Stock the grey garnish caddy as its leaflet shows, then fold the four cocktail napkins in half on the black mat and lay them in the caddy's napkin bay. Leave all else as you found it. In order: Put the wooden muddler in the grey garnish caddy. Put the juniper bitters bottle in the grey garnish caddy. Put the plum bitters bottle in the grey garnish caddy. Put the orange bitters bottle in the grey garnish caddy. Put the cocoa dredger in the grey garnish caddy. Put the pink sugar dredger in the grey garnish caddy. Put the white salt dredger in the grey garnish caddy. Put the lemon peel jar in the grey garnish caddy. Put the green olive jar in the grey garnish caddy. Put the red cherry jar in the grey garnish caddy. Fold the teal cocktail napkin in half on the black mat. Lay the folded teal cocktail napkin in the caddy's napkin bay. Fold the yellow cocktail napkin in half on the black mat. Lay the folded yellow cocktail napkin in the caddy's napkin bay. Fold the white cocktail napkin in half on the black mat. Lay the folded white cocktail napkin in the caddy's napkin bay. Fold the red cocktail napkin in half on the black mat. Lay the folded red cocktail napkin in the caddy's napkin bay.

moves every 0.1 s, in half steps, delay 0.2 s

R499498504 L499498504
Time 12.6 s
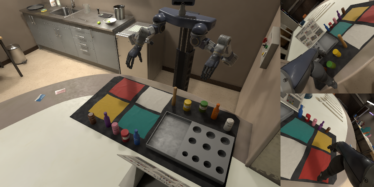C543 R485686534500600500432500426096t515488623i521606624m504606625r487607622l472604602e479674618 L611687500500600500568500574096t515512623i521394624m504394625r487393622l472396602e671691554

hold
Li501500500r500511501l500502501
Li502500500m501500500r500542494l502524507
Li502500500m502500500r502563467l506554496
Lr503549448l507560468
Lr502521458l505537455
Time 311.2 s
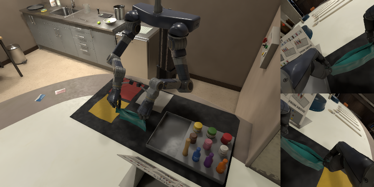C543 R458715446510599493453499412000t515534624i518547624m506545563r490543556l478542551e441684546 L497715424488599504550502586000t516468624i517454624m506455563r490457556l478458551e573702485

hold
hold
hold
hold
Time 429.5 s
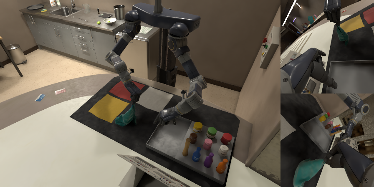C543 R488702444485595473589501454000t508544624i518547624m507545563r490543556l478542551e443674535 L531705407489599499599511502072t515512623i515394624m506456574r490460566l478461559e589685470

R542536516507500495500
R538536513507500495500
R536536513507500495500
R536538515507500497500
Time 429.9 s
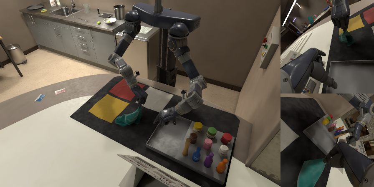C543 R497709447488597478589501454000t506548622i519540622m507546562r490543556l478542551e446677535 L531705407489599499599511502072t515512623i515394624m506456574r490460566l478461559e589685470

R534538515507500497500
R534538513507500495500
R532538512507500495500
R532540512507500495500
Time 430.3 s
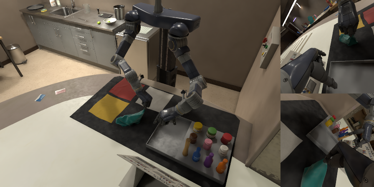C543 R505718449490598484589501454000t506548622i519540622m507546562r490543556l478542551e451680535 L531705407489599499599511502072t515512623i515394624m506456574r490460566l478461559e589685470

R532538512507500495500
R530538512507500495500
R530536512507500495500
R526534511
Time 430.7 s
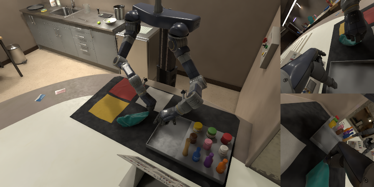C543 R512727451494599490589501454000t506548622i519540622m507546562r490543556l478542551e455682535 L531705407489599499599511502072t515512623i515394624m506456574r490460566l478461559e589685470

R522530510
R520530512e510504500
R520530512
R518528512
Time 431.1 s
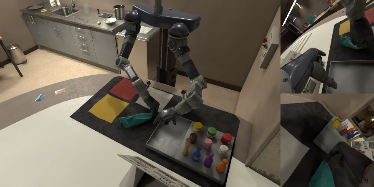C543 R518736453496600492589500454000t506548622i519540622m507546562r490543556l478542551e460684535 L531705407489599499599511502072t515512623i515394624m506456574r490460566l478461559e589685470

R519526510
R517520509
R513518508
R509514508
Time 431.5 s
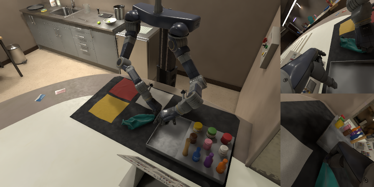C543 R522742455496600492589500454000t506548622i519540622m507546562r490543556l478542551e462686535 L531705407489599500599511502072t515512623i515394624m506456574r490460566l478461559e589685470

R505508505
R504502503
hold
hold
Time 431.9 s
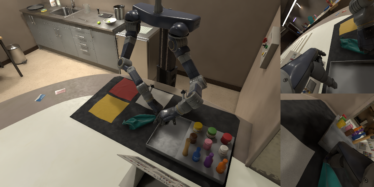C543 R524744455496600492589500454000t506548622i519540622m507546562r490543556l478542551e464686536 L531705407489599500599511502072t515512623i515394624m506456574r490460566l478461559e589685470

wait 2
Rt510515495i502490495m500499501r500500501l500500501
R499498504t509501500i499504501m500501503r500498503l501499503
Rt507484502i497519504m500497507r500499505l501498506
Rt506478502i497523504m500498510r500499505l501498507
Rt507477502i496530504r500499503
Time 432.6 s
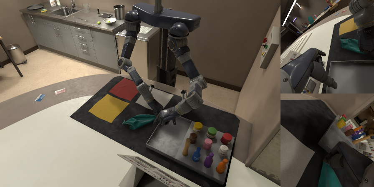C543 R524744455496600492589500454000t506548622i519541622m507546564r490542558l478541553e464686536 L531705407489599499599511502072t515512623i515394624m506456574r490460566l478461559e589685470

Rt511480501i497526501m500500502r500500502l500499503
Rt504494500i499508500m500500502r500500502
Rt501501500i500498500r500500502
Rr500500502
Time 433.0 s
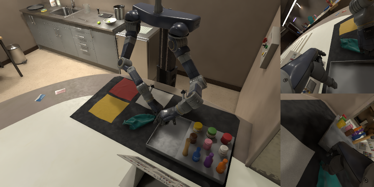C543 R524744455496600492589500454021t516522624i515573625m507543573r490541563l478539559e464686536 L531705407489599499599511502072t515512623i515394624m506456574r490460566l478461559e589685470

hold
Rr500499501
Rr500499501
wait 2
R499488504
R499478504
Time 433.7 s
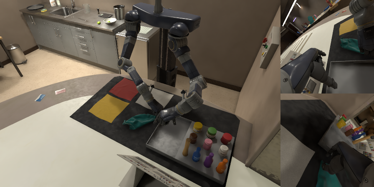C543 R524744455496600492589500454015t515526624i515568625m507543574r490540566l478539559e464686536 L531705407489599499599511502072t515512623i515394624m506456574r490460566l478461559e589685470

R500466502500500500500
R499456504
R499448504
R495446503
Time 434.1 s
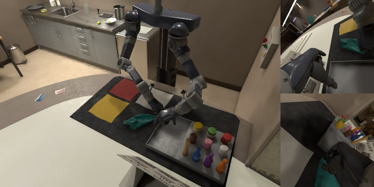C543 R524740455496600492589500454015t515526624i515568625m507543574r490540566l478539559e463686535 L531705407489599500599511502072t515512623i515394624m506456574r490460566l478461559e589685470

R483452503500504500500
R471462503502510500500
R461474503502522498500e472498507
R455482504502530498500
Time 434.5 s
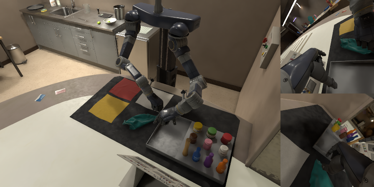C543 R521728455495600493588500452015t515526624i515568625m507543574r490540566l478539559e458684535 L531705407489599500599511502072t515512623i515394624m506456574r490460566l478461559e589685470

R446488504502534498500
R440488505502534498500
R436488504502536498500
R436488504504536499500 L499500504
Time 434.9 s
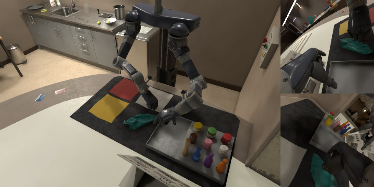C543 R512725455495600495577500436015t515526624i515568625m507543574r490540566l478539559e453685538 L531705407489599500599511502072t515512623i515394624m506456574r490460566l478461559e589685470

R436490502504534499500 L495502505500494498500
R435488502502534500500 L488502508502490498500
R434490504502536500500 L483504513503484496500
R436488504502536498500 L479508516501478494500
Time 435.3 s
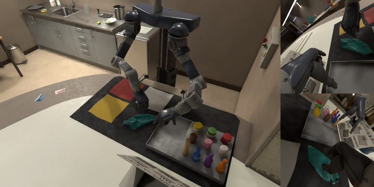C543 R496722455496600499554501416015t515526624i515568625m507543574r490540566l478539559e448688545 L530706407490599500599510504072t515512623i515394624m506456574r490460566l478461559e589686471

R436488504502534498500 L474510518501474494500
R435488502504534499500 L470510519503470494500
R436490502504534499500 L470512519503470494500
R435490502502534500500e484494507 L470512519501470492500e491514515
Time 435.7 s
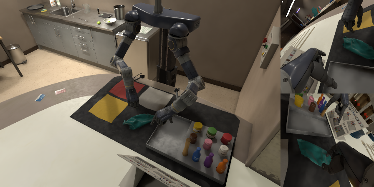C543 R484720456497600501533502406015t515526624i515568625m507543574r490540566l478539559e446689548 L526708409493600500598507519072t515512623i515394624m506456574r490460566l478461559e588689474

R436488504502534500500 L470510519501470492500e492512511
R436488504502536498500 L470510519501472494500
R440490503502534498500 L470510521503472494500
R442490503502530500500 L470510519503470494500
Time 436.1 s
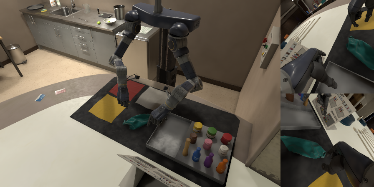C543 R468718456499600505504505400015t515526624i515568625m507543574r490540566l478539559e443689551 L519711413499600501590500543072t515512623i515394624m506456574r490460566l478461559e585694478

R453490503502524500500 L472510517501472494500
R461492503502520500500 L472510517501474494500
R471494503502516500500 L477508516503478496500
R479496504500512500500 L481506513501482496500
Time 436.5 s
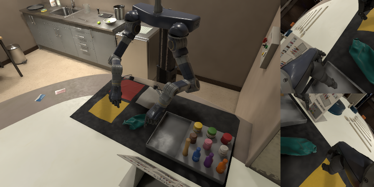C543 R457716456501600506485506401015t515526624i515568625m507543574r490540566l478539559e441688551 L514713416502600503580496560072t515512623i515394624m506456574r490460566l478461559e582696479

R491496504500506500500 L488504510501488496500
R497498504 L492502509500492498500
L497500506
L499500504500498500500
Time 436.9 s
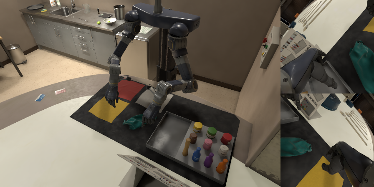C543 R453715456502600507476507403015t515526624i515568625m507543574r490540566l478539559e441688551 L509715419505600505571493571072t515512623i515394624m506456574r490460566l478461559e578697479

hold
L499498504
Rt500495500i500505500 L499498504500502500500t500496501i500504501
R502500502500496500500t500493500i500507500 L500500508500506500500t500488502i500511502
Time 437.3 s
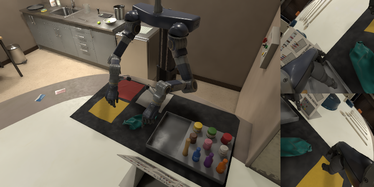C543 R453715456502600507476507403015t515526624i515568625m507543574r490540566l478539559e441688551 L509715419505600505569493572072t515512623i515394624m506456574r490460566l478461559e578697479

R506502499498492502500 L504502513500510500500t500486501i500512501
R509506498495488503500 L505506517500518500500t500487500i500513500
R511508496495484503500 L508508522500524500500t500490500i500511500
R511508494495480505500 L507508526500528500500t500488500i500512500e514500511
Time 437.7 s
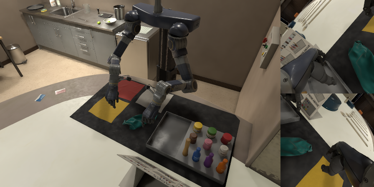C543 R453716456501600506478506403024t515520624i515574625m507544574r490540566l478539559e441688551 L509716420505600505572493569056t515501625i515405626m506456574r490460566l478461559e579697480

R513508494495478507500 L509510528500530500500t500487500i500512500e515498509
R513510494495478505500 L509510528500530500500t500489500i500512500
R514510492493480505500 L509510530500532500500t500491500i500512500
R514510492493480505500 L509510530500532500500t500491500i500507500
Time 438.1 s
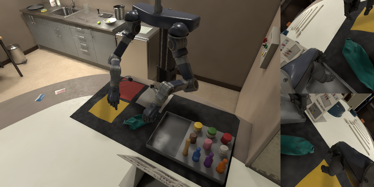C543 R455718454496600503492502400025t515519624i515575625m507544574r490540566l478539559e441688552 L511718424506600504585493553033t515487625i515421625m506456574r490460566l478461559e581698483

R513510494495478505500 L509510528500532500500t500492500i500506500
R513510494495478505500 L509510528500530500500t500499499i500504499
R514508492493478505500 L509512528500530500500t501492498i501512498m500500498r500500498l501500499
R514510492493478505500 L509510528500532500500t500498499i500503499m500500501r500500499l501500500
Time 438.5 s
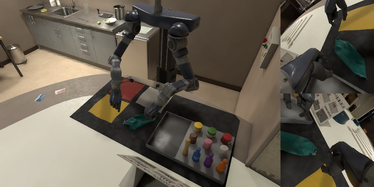C543 R458720451492600498509499400025t515519624i515575625m507544574r490540566l478539559e441689552 L513721430507600502595493531016t515475625i515432626m506457574r490460566l478461559e583699486

R513510494495478505500 L509510528500532500500t501491498i501507498m500500499r500500498l500500499
R513510494495478507500 L511510529500530500500t499501501i499495501m500500501r500500501l500500501
R514508492493478507500 L509510530500530500500t500499500i500501500e511494498
R513510494493478505500 L509510530500532498500t500495499i500506499m500500497r500499498l500500498
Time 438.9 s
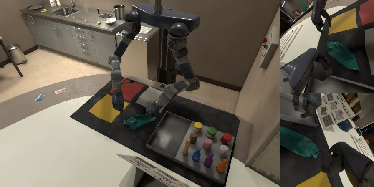C543 R462723449489599492527495404025t515519624i515575625m507544574r490540566l478539559e442689552 L515724436507600500600493505005t516468623i516440624m506457573r490460565l479461558e585699488

R511510494493478505500e494492497 L509510528500532498500t500502501i499497501m500500501r500500501l500500501
R511510494495480505500 L509510528500530500500m500500501r500500501l500500501
R511508494495480505500 L509510528500530500500
R513510494493478505500 L511512529502532500500
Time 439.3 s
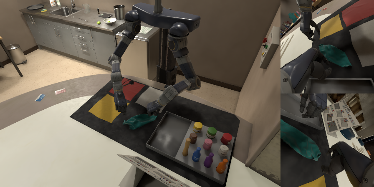C543 R464725446486598486542492409025t515519624i515575625m507544574r490540566l478539559e441688551 L517726441508600498598492484003t515467623i516441624m506457572r490459565l478461558e586698488

R511510494493478505500 L511510529502532500500t500501500
R511510494495478505500 L509510530500530500500i500499500
R509510496495478505500 L509510528500530500500
R507510497495480505500 L507510526500532500500
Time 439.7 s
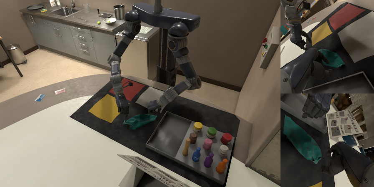C543 R467728444485597479558491419025t515519624i515575625m507544574r490540566l478539559e441687550 L520729448506600497591493459011t515472624i515435625m506457574r490460566l478461560e588698489

R505510497495484503500 L506510522500530500500
R505512497498492502500 L505512519500524500500
R505514497 L505514517500518498500
R505516497 L506518513500510500500
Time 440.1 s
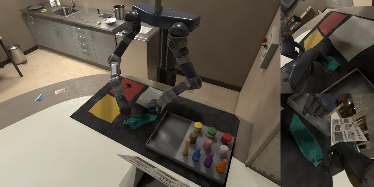C543 R468730442485595474568491427025t515519624i515575625m507544574r490540566l478539559e442686549 L521731452505600496580493441011t515472624i515435625m506457574r490460566l478461560e588698488

R500518498 L504520511
R498518500 L500522508
R498518500 L499524506
R498518500 L501524504
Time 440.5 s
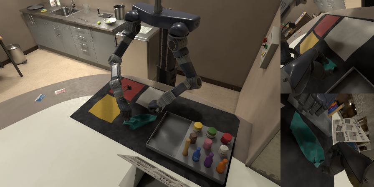C543 R469734441485595474568491428025t515519624i515575625m507544574r490540566l478539559e443686548 L522735454505600495575493434011t515472624i515435625m506457574r490460566l478461560e588698490

R498518500 L502522502e502500500
R498516500 L500522502
R498516500 L500520502
R498512500 L499516504
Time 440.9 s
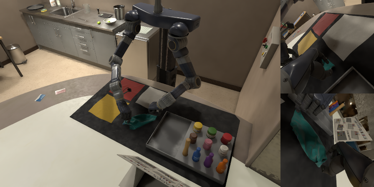C543 R468738440485595474568491428025t515519624i515575625m507544574r490540566l478539559e445687547 L522741454505600495575493434011t515472624i515435625m506457574r490460566l478461560e588699492

R500510500 L499514504
R500506502 L499510504
R499504504 L502506502
R499502504 L502502502
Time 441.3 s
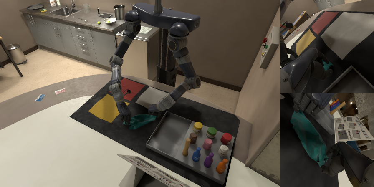C543 R468742439485595474568491428025t515519624i515575625m507544574r490540566l478539559e446687546 L522745454505600495575493434011t515472624i515435625m506457574r490460566l478461560e587700493

hold
hold
R502500509t500504500i500497500 L498500502t500496500i500504500
R506502511t500505500i500496500 L498500500t500495500i500505500
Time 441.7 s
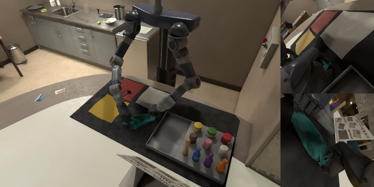C543 R468743439485595474568491428025t515519624i515575625m507544574r490540566l478539559e446687546 L522746454505600495575493434011t515472624i515435625m506457574r490460566l478461560e587700493

R504502511i500496500 Lt500495500i501505500
Rt500504500i500496500 Lt500496500i501506500
Ri500496500 Lt500496500i501506500
Rt500503500i500496500 Lt500496500i501506500
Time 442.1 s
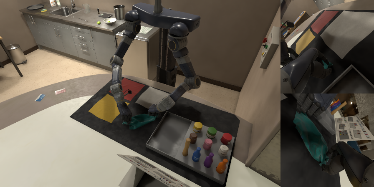C543 R469743441485595474568491428019t515524624i515571625m507544574r490540566l478539559e446688547 L522746454505600495575493434004t515467624i516439626m506457574r490460566l478461560e587700492

Rt500503500i500496500 Lt500496500i501507500
Rt500503500i500496500 Lt500495500i501506499
Rt499504500i500496500 Lt500495500i501507498
Ri500495500 Lt499495500i500506499
